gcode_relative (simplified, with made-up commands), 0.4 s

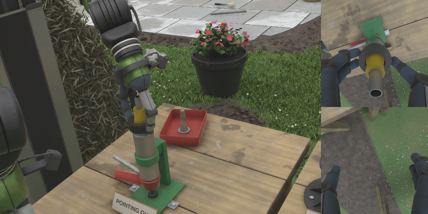R 611 -399 225, 8 -2 -100, 98 -20 8, 126, tips 0 -75 146, 12 74 147, -12 74 147. L 519 -54 227, 0 0 -100, 95 -32 0, 54, tips 0 38 145, 12 -33 147, -12 -34 147. Camera 1039 -524 640, -61 63 -48, 75 65 -11

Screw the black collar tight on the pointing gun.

T1 G91 G1 X0.2 Y0.2 Z0.0
T2 G91 G1 X0.0 Y-0.1 Z-0.1 A0.4 B0.1 C44.1 S63.9
T2 M100 (thumb) 0.0 4.2 0.1
T2 M100 (index) 0.0 -4.2 0.0
T2 M100 (middle) 0.0 -3.2 0.0
